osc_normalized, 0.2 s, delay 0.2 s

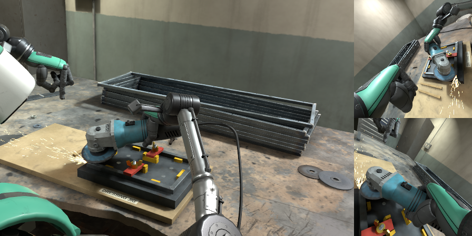R 652 37 116, 8 31 -95, 55 78 30, 21, tips 23 28 122, 20 71 124, 5 58 121, -12 64 120, -26 69 109. L 560 278 205, 19 -14 -97, -79 56 -24, 0, tips 21 -44 80, 18 -45 124, 6 -44 74, -10 -40 66, -23 -38 60. Base. Camera 6 -509 500, 77 53 -35, 59 -80 7

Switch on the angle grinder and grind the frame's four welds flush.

[0.015, -0.006, 0.000, 0.000, 0.000, 0.000, 0.88, 0.000, 0.000, 0.000, 0.000, 0.000, 0.000, 0.000, 0.000, 0.000, 0.000, 0.000, 0.000, 0.000, 0.000, 0.000, 0.000, 0.000, 0.000, 0.000, 0.000, 0.000, 1.00, 0.000, 0.000, 0.000, 0.000, 0.000, 0.000, 0.000, 0.000, 0.000, 0.000, 0.000, 0.000, 0.000, 0.000, 0.000, 0.000, 0.000, 0.000]
